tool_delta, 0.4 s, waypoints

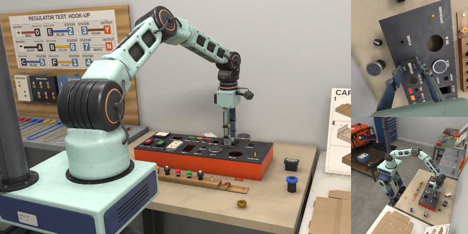R 170 473 1299, 0 100 0, -43 0 -90, 46. Base. Camera 560, -2 28 96, 100 6 0

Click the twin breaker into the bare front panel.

R500500511500500499488 B500500500
